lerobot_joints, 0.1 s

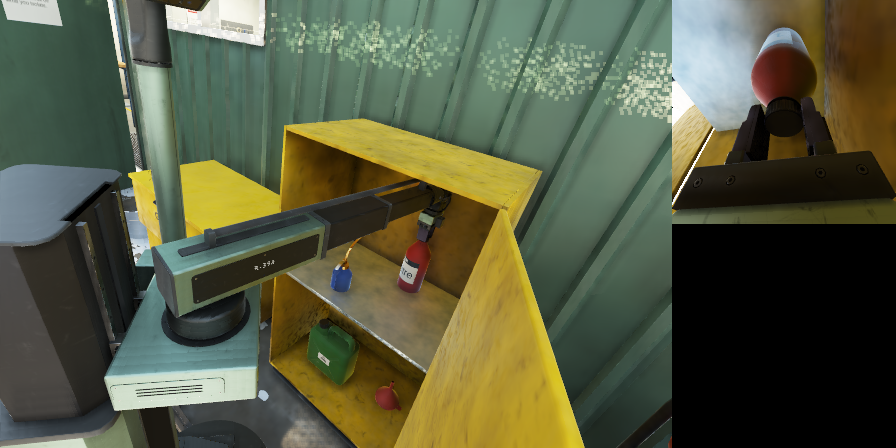R joints -32 214 214 0 -90 83, 749 444 251, 0 0 -100, 78 63 0, 36. Torso joints 638. Base. Camera 148 -483 809, 23 85 -48, 97 -18 14
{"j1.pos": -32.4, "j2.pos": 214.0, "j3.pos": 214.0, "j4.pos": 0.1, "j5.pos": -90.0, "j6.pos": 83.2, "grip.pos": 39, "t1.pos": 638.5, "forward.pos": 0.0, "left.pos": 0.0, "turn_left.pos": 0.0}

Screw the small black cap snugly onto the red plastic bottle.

{"j1.pos": -32.5, "j2.pos": 213.9, "j3.pos": 213.9, "j4.pos": -0.3, "j5.pos": -89.8, "j6.pos": 84.5, "grip.pos": 28, "t1.pos": 638.3, "forward.pos": 0.0, "left.pos": 0.0, "turn_left.pos": 0.0}
